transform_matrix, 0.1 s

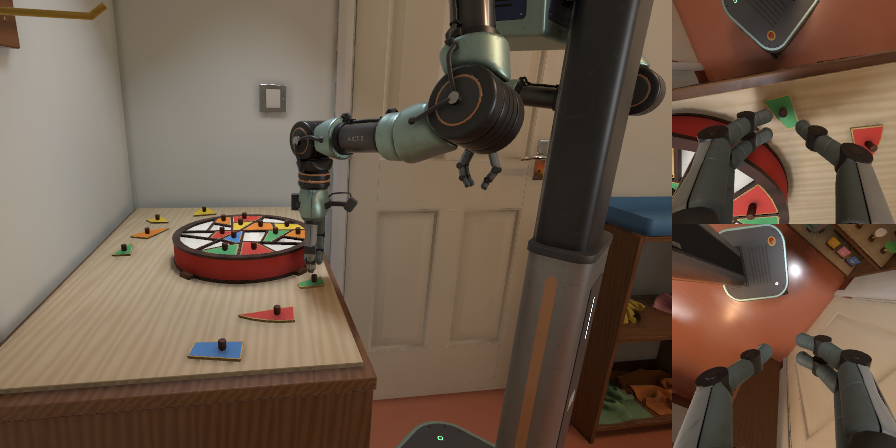R 180 -231 160, 0 0 -100, 100 -6 0, 25, tips 0 -22 146, 12 21 146, -12 21 146. L 272 318 62, 0 0 -100, -61 79 0, 25, tips 0 21 145, 12 -21 147, -12 -20 146. Base. Camera -280 915 382, 61 -74 -29, -76 -65 3
right matrix: 0.056 0.998 0.004 0.180 0.998 -0.056 0.000 -0.231 0.000 0.004 -1.000 0.160; gripper: 0.025; thumb: 0.000 -0.022 0.146; index: 0.012 0.021 0.146; middle: -0.012 0.021 0.146
left matrix: -0.793 -0.609 -0.001 0.272 -0.609 0.793 0.003 0.318 -0.001 0.003 -1.000 0.062; gripper: 0.025; thumb: 0.000 0.021 0.145; index: 0.012 -0.021 0.147; middle: -0.012 -0.020 0.146
base: 0.000 0.000 0.000

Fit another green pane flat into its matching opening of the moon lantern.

right matrix: 0.056 0.998 0.004 0.180 0.998 -0.056 -0.001 -0.231 0.000 0.004 -1.000 0.160; index: 0.012 0.021 0.147; middle: -0.012 0.021 0.147
left matrix: -0.793 -0.609 -0.001 0.272 -0.609 0.793 0.003 0.318 -0.001 0.002 -1.000 0.055; gripper: 0.018; thumb: 0.000 0.016 0.145; index: 0.012 -0.015 0.147; middle: -0.012 -0.015 0.146
